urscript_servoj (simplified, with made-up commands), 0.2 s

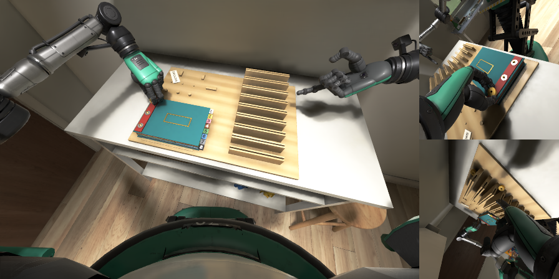R joints 25 65 -10 90 -49 79 -76, 498 -278 198, 19 95 26, 3 26 -97, 56, tips 17 21 106, 27 143 97, 6 40 64, -10 38 59, -21 38 54. L joints 77 41 -67 69 109 -101 -100, 507 207 68, -1 0 -100, 63 78 0, 17, tips 16 -29 124, 24 -62 126, 6 -61 126, -10 -43 56, -22 -42 51. Torso joints 234. Base. Head 1 52. Camera 131 2 447, 50 1 -87, 2 -100 0
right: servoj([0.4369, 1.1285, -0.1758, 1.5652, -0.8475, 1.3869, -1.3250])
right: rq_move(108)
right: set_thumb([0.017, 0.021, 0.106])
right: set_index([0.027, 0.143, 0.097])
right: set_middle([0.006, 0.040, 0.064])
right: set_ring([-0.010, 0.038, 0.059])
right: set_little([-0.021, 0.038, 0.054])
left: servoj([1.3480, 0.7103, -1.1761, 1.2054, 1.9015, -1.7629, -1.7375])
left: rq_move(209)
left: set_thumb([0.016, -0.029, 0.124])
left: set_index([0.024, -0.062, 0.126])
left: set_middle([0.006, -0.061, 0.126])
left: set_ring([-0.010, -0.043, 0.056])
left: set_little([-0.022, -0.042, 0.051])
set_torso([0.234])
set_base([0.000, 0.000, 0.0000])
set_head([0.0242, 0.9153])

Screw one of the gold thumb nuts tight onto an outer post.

right: servoj([0.4373, 1.1285, -0.1759, 1.5660, -0.8477, 1.3864, -1.3241])
right: set_middle([0.005, 0.040, 0.065])
right: set_ring([-0.010, 0.038, 0.060])
right: set_little([-0.020, 0.037, 0.054])
left: servoj([1.3422, 0.7204, -1.1706, 1.2146, 1.9034, -1.7494, -1.7173])
left: rq_move(213)
left: set_thumb([0.016, -0.029, 0.125])
left: set_index([0.024, -0.063, 0.126])
left: set_middle([0.005, -0.061, 0.126])
left: set_ring([-0.011, -0.044, 0.055])
left: set_little([-0.022, -0.041, 0.051])
set_base([0.000, 0.000, -0.0001])
set_head([0.0252, 0.9137])
